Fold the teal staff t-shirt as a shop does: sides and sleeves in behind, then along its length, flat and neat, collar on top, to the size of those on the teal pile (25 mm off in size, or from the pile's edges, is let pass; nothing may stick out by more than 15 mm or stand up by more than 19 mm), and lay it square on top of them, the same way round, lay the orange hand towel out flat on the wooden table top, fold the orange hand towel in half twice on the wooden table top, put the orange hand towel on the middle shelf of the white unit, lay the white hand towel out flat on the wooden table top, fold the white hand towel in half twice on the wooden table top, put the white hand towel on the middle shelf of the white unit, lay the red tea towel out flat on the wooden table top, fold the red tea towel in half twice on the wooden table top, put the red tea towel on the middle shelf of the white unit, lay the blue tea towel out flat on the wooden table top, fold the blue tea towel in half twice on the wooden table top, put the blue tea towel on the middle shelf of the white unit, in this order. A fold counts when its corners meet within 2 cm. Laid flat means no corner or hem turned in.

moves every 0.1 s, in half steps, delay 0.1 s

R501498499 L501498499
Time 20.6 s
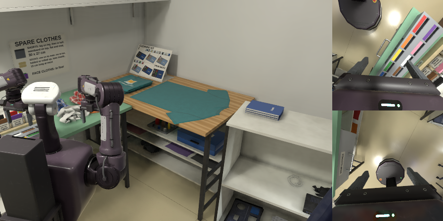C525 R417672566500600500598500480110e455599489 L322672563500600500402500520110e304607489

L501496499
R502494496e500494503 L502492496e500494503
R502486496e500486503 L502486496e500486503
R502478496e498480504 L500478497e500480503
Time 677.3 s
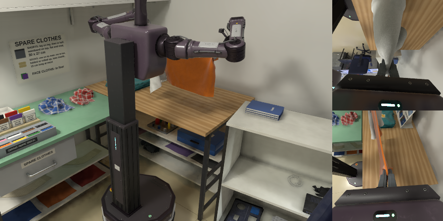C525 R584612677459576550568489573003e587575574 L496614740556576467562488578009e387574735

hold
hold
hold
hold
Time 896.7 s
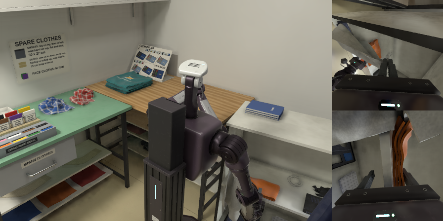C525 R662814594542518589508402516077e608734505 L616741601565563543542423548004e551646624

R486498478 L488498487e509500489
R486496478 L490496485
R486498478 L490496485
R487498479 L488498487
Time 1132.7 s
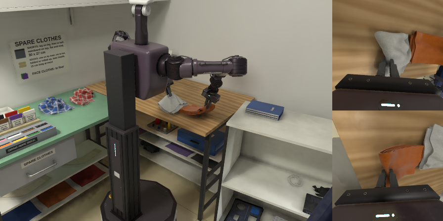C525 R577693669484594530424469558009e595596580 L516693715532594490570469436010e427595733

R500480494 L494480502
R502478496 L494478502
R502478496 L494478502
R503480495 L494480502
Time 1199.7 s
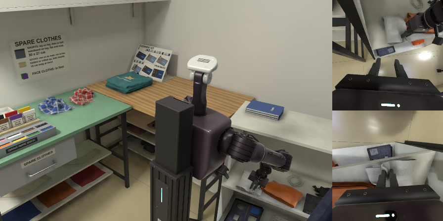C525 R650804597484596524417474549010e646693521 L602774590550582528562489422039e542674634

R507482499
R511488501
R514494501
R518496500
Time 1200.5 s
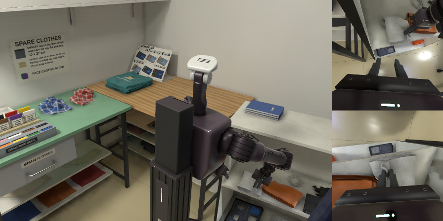C525 R656803597484596524417474549010e646693522 L601774590550582528562489422039e542674634

R503506495500500500508
R503502495500500500518
R509498492
R509496492500500500511
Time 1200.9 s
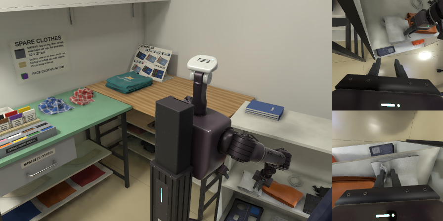C525 R657804596484596524417474549018e645693523 L601774590550582528562489422039e542674634

R507492493
R504490496501500499504
R506484495
R509480492499500499500
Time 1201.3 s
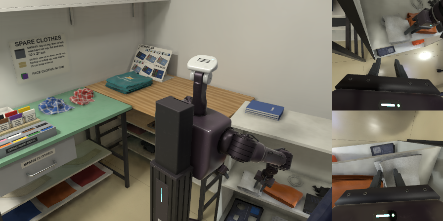C525 R659802595485596524417474549033e647692521 L601774590550582528562489422039e542674634

R513480491499500493500
R515478490499502487504
R522476486500504482500
R526474485500504476500
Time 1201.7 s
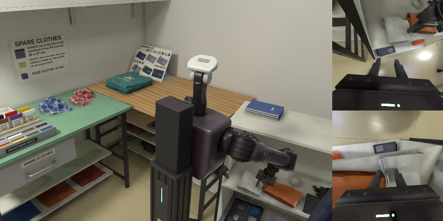C525 R663797593494597524415482550037e651689516 L602774590550582528562489422039e542674634

R534474484499504474500
R536474484500504476503
R532480485501504480500
R525484489501504486500
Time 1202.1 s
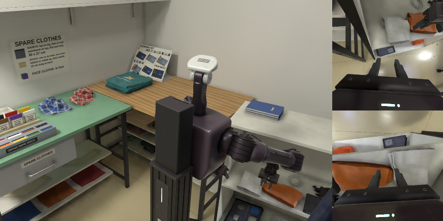C525 R671792589511596524415497553040e654685510 L602774590550582528562489422039e542674634

R513490494499502493500
hold
hold
hold
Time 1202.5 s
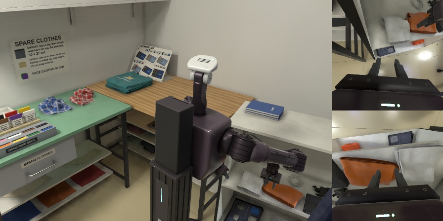C525 R673791589515596523415500553040e655685509 L602774590550582528562489422039e542674634

hold
hold
R497500500
hold
R497498500
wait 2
R502500511500504500500
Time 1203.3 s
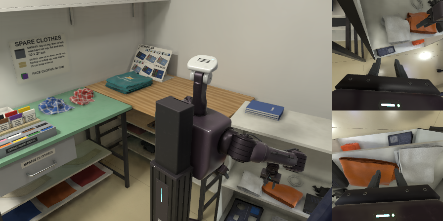C525 R672792589515596523415500553040e655685509 L602774590550582528562489422039e542674634

R506504524501508501500
R508510533500514503500
R512514538500518503500
R508516536500518503500
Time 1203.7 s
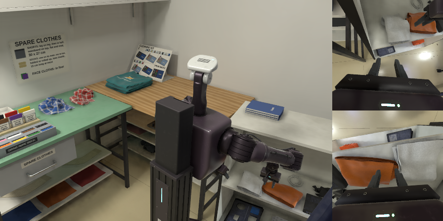C525 R675794596515596522421498561040e651688518 L602774590550582528562489422039e542674634

R504516526500518506500
R502516514500514503500
R501518504500510500500
R500522500
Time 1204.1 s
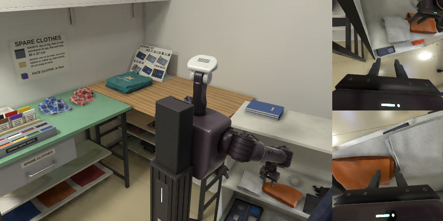C525 R675798600515597520428497570040e645691525 L601774590550582528562489422039e542674634

R499522499
R499518499500500500500
R499514499
R499508499
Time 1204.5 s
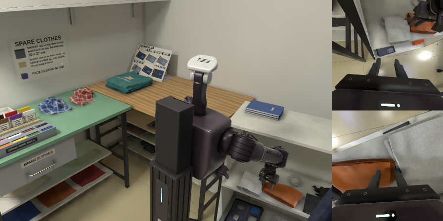C525 R676803600514597520429496570040e642693528 L601774590550582528562489422039e542674634

R499504499500500500492
R500500497
R500498494500500500486
R503498492499500499500
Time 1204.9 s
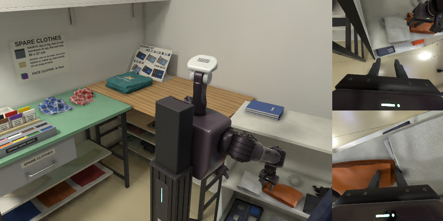C525 R676804600514597520429496570040e641694529 L601774590550582528562489422039e542674634

R505498493499502499486
R503498495497502497500
R502498493497500497490
R503498492496500496490
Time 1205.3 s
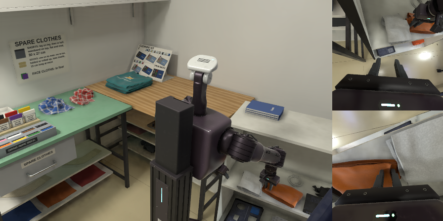C525 R677804598516597518429499571011e641694529 L601774590550582528562489422039e542674634

R506498492496502496495
R505498493496502496495
R503498492
R500498494499500499500
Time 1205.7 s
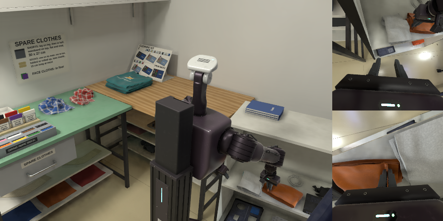C525 R678804597519597515430503571004e640694530 L601774590550582528562489422039e542674634

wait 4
R497498497
hold
hold
hold
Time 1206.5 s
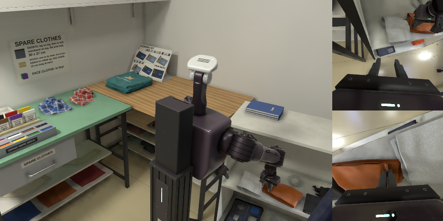C525 R678804597519597515430503571004e641694530 L601774590550582528562489422039e542674634

R497492497
R497486497
R499482499
R497482500
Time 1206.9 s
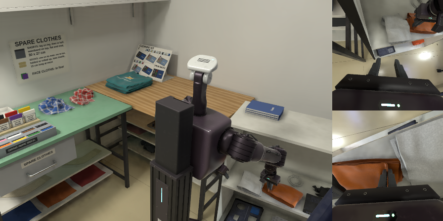C525 R678802597519597515430503571003e642693528 L602774590550582528562489422039e542674634

R496482504
R496486504
R491490508
R488494513
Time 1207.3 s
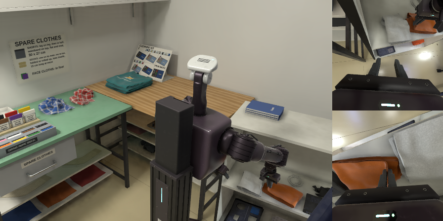C525 R677800598519597515430503571003e643691528 L602774590550582528562489422039e542674634

R486494515
R488496513
R489500512
R490504509
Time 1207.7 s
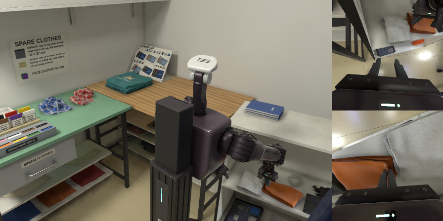C525 R675800601519597515430503571003e641692531 L601774590550582528562489422039e542674634

R490506506
R493504504
hold
R497498497
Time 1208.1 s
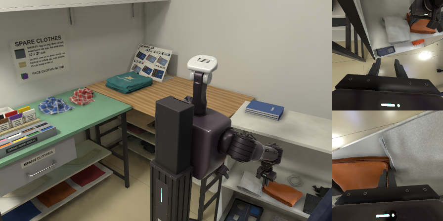C525 R674801603519597515430503571003e639693533 L601774590550582528562489422039e542674634

hold
hold
R500498497500500500507
R500498497500500500510
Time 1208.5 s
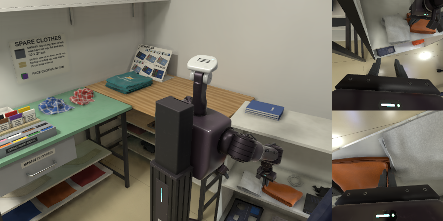C525 R674801603519597515430503571003e639693533 L601774590550582528562489422039e542674634

R500496497
R500494497
R500490497
R497484497
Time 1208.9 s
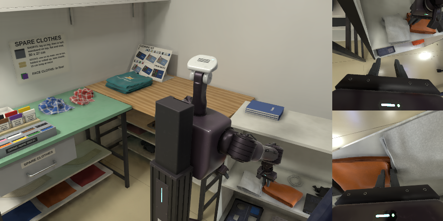C525 R675800602519597515430503571013e639692533 L601774590550582528562489422039e542674634

R496478498
R496474498
R496474498501500499503
R497478497
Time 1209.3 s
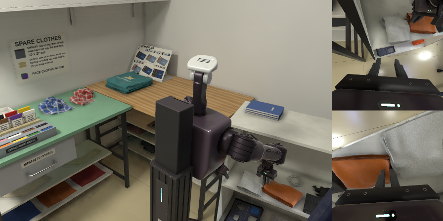C525 R674795602519597515430503571013e643690529 L601774590550582528562489422039e542674634

R497482497
R498484494500496500509
R498488486501488501500
R502490475503480500505
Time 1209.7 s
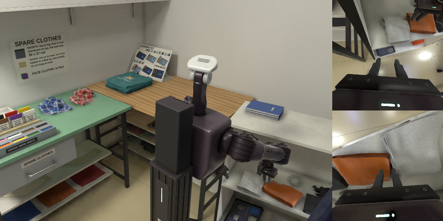C525 R674792601519597516427502568022e647688526 L601774590550582528562489422039e542674634

R504490462504478499500
R503492455506478500500
R501494459504482502500e522484456
R502496469501486501500
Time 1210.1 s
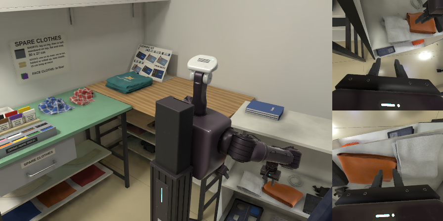C525 R675791592516596522417500556028e653685514 L602774590550582528562489422039e542674634

R501498483
R499500493500498500503
hold
hold
hold
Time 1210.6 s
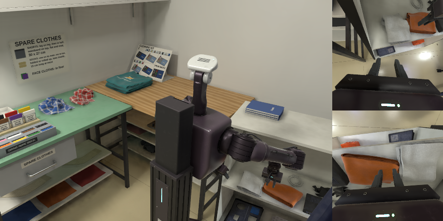C525 R675791590515596523415500553028e654684511 L602774590550582528562489422039e542674634

hold
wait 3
R499498501
hold
hold
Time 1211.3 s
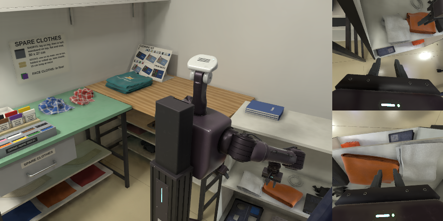C525 R675791591515596523415500553031e654684512 L602774590550582528562489422039e542674634

R500498500
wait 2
R502506506497502497500
R509514513495502494500
R513524518492502491500
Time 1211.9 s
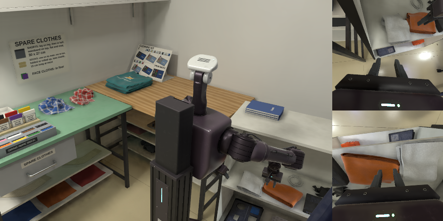C525 R676792592516596522416502554031e652685516 L602774590550582528562489422039e542674634

R516528518491504490500
R512528513489504488500
R507522507491504490500
R498518504495502494500
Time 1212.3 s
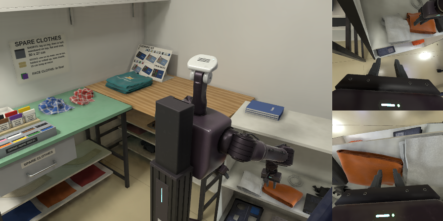C525 R679799596524596513418513556031e645689527 L602774590550582528562489422039e542674634

R496516501
R491512502
R488506505
R484500509
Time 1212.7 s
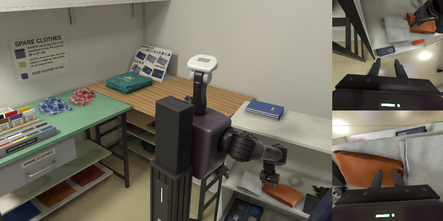C525 R678802596525596513418514555031e642691529 L601774590550582528562489422039e542674634

R482498510
R483500507
R486500505
R491500502
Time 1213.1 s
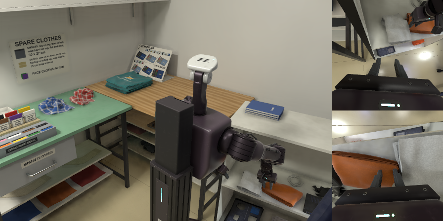C525 R675803598525596513418514556030e641692531 L601774590550582528562489422039e542674634

R496502501
hold
hold
hold
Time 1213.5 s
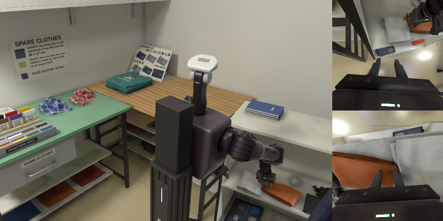C525 R674803599525596513418514556030e640692531 L601774590550582528562489422039e542674634

R499496499
R499488499
R499480499
R499472496
R499470496
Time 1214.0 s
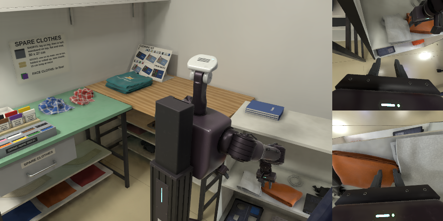C525 R674801599525596513418514555031e643690529 L601774590550582528562489422039e542674634

R502474496
R499484493
R497492484496500501500
R494498476494500502500
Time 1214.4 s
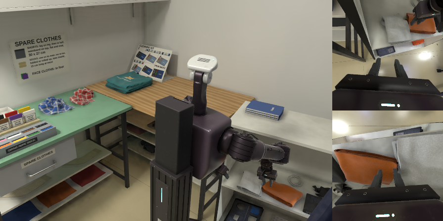C525 R674796597525596511418515555031e645688527 L601774590550582528562489422039e542674634

R492502461494500502500
R492504451496500504500
R493506456496500504500
R494506466
